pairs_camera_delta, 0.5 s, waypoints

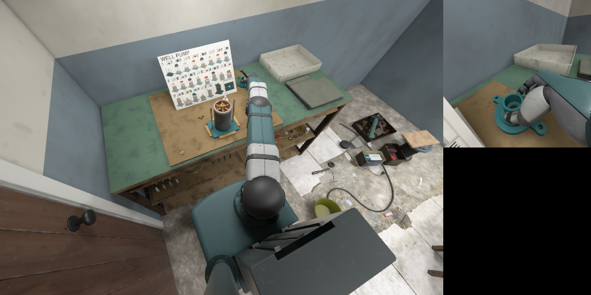R 156 -464 1138, -46 -9 88, 75 -57 33, 25, tips 15 19 124, 15 73 125, 6 45 63. Base. Head -24 60. Camera 797, 0 -50 -86

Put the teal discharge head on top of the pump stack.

position x=-1 y=-6 z=-33 rotation rx=-0.8 ry=+1.1 rz=-3.0 grip=-15 thumb thumb_x=+1 thumb_y=+17 thumb_z=-4 index index_x=+2 index_y=-17 index_z=-4 middle middle_x=+0 middle_y=+0 middle_z=+0 | base forward=+0 left=+0 turn_left=+0.0
